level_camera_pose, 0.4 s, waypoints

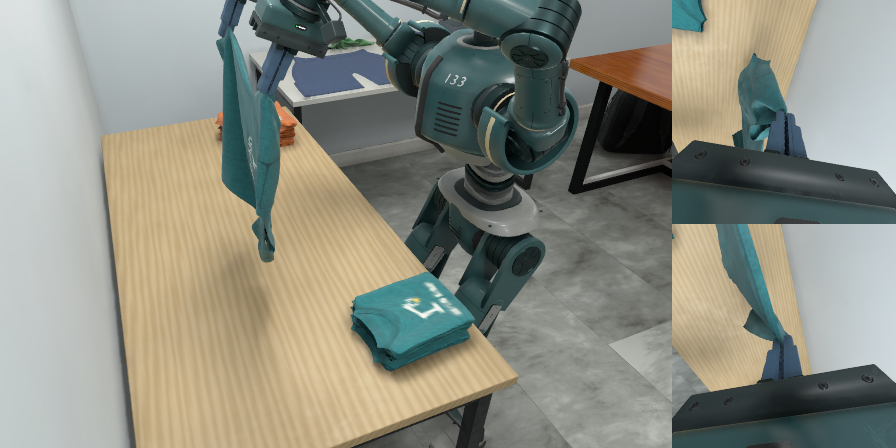R -221 290 1090, -39 91 -15, -85 -42 -32, 3. L -105 291 791, -44 90 0, -83 -41 -39, 2. Base. Camera 1619, 0 57 82, 100 0 0
R445573522461591485415458468003 L474573448456590500417459461002 B500500500

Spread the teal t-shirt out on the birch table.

R445573522461591485415458468001 L474573448456590500417459461000 B498495500
